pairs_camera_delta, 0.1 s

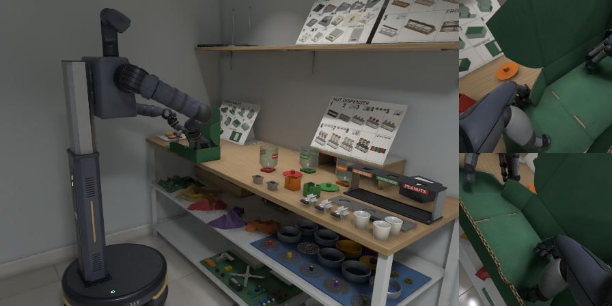R -174 15 2065, -1 96 27, 49 -23 84, 74, tips 15 2 124, 21 91 126, 4 91 125, -12 92 122, -28 94 108. L -281 -56 2236, 6 99 -9, -91 2 -41, 76, tips 15 -2 124, 21 -93 125, 4 -92 125, -12 -92 122, -27 -94 108. Base. Camera 1354, 2 -96 -26

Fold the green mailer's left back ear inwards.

R: position x=+0 y=+13 z=+0 rotation rx=-0.6 ry=-0.4 rz=+0.5 grip=+6 thumb thumb_x=+0 thumb_y=+0 thumb_z=+0 index index_x=+0 index_y=+0 index_z=+0 middle middle_x=+1 middle_y=+11 middle_z=+1 ring ring_x=+0 ring_y=+0 ring_z=+0 little little_x=+0 little_y=+0 little_z=+0 | L: position x=+1 y=+13 z=-37 rotation rx=+6.6 ry=+1.8 rz=-1.9 grip=-1 thumb thumb_x=+0 thumb_y=+0 thumb_z=+0 index index_x=+0 index_y=+1 index_z=+0 middle middle_x=+0 middle_y=+1 middle_z=+0 ring ring_x=+0 ring_y=+0 ring_z=+0 little little_x=+0 little_y=+0 little_z=+0 | base forward=+0 left=+0 turn_left=+0.0
